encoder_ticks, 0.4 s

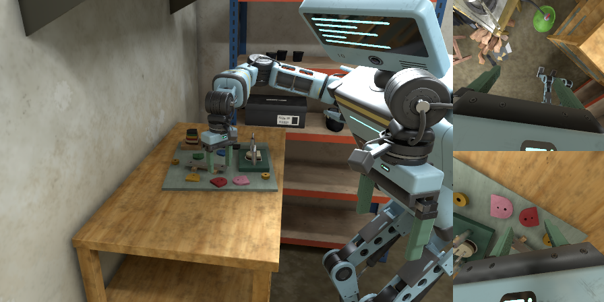R joints 138 36 -109 94 -78 80 117, 556 -196 75, 0 0 -100, 89 45 0, 64. L joints 15 116 34 106 118 -96 29, 429 418 244, 0 0 -100, 0 -100 0, 110. Torso joints 329. Base. Camera 786 801 575, -23 -89 -40, -97 25 0
3618,2461,813,3114,1162,2960,3383,64,2215,3371,2432,3256,3390,961,2381,110,329,0,0,2048

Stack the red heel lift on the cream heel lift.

3594,2458,805,3112,1143,2938,3398,64,2215,3371,2432,3256,3390,961,2381,110,329,0,0,2048
